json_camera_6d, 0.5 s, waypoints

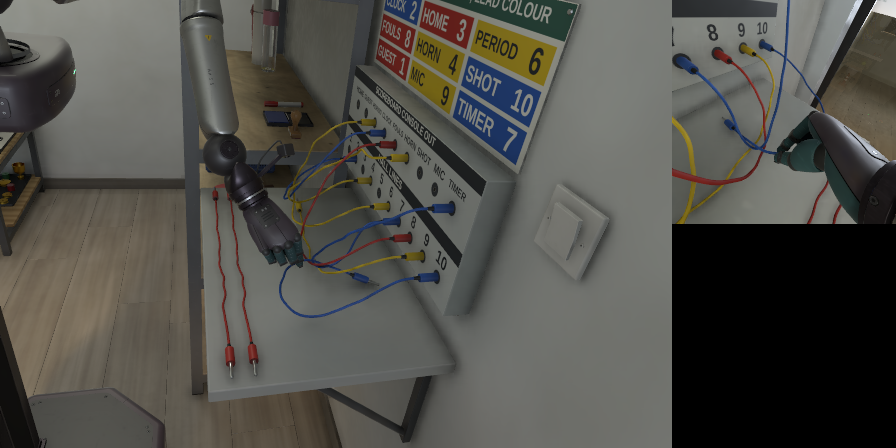R -76 68 915, 23 69 68, 55 49 -68, 0, tips 15 41 126, 16 55 126, 6 45 63, -10 42 56, -22 42 51. Base. Camera 607, 13 -85 -51
{"arm": {"position": [-0.076, 0.068, 0.915], "rotation": [0.807, -0.527, 0.266, 0.545, 0.491, -0.679], "gripper": 0.000, "thumb": [0.015, 0.041, 0.126], "index": [0.016, 0.055, 0.126], "middle": [0.006, 0.045, 0.063], "ring": [-0.010, 0.042, 0.056], "little": [-0.022, 0.042, 0.051]}, "base": [0.000, 0.000, 0.000]}

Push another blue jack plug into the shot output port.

{"arm": {"position": [-0.108, 0.047, 0.887], "rotation": [0.807, -0.527, 0.266, 0.545, 0.492, -0.679], "gripper": 0.000, "thumb": [0.016, 0.058, 0.120], "index": [0.019, 0.036, 0.120], "middle": [0.006, 0.045, 0.062], "ring": [-0.010, 0.043, 0.056], "little": [-0.022, 0.041, 0.051]}, "base": [0.000, 0.000, 0.000]}
